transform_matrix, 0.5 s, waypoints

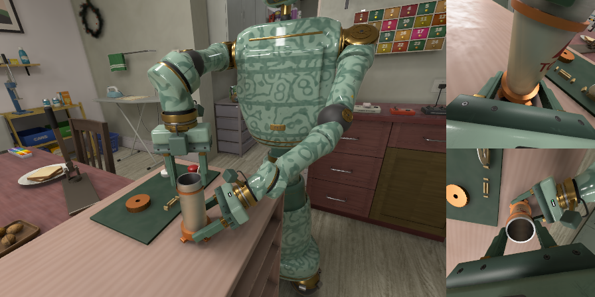R 630 -119 151, -1 0 -100, -33 94 0, 55. L 628 -118 24, 51 -75 -42, -82 -57 1, 71. Base. Camera 960 111 379, -85 -37 -38, -38 92 -6
right matrix: -0.943 -0.332 -0.013 0.630 -0.332 0.943 -0.004 -0.119 0.014 0.001 -1.000 0.151; gripper: 0.055
left matrix: 0.250 -0.820 0.514 0.628 -0.341 -0.572 -0.746 -0.118 0.906 0.011 -0.423 0.024; gripper: 0.071
base: 0.000 0.000 0.000

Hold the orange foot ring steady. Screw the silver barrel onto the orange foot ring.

right matrix: -0.689 0.725 -0.016 0.629 0.725 0.689 0.001 -0.119 0.012 -0.011 -1.000 0.150; gripper: 0.046
left matrix: 0.241 -0.820 0.518 0.628 -0.349 -0.572 -0.743 -0.118 0.906 -0.002 -0.424 0.024; gripper: 0.061
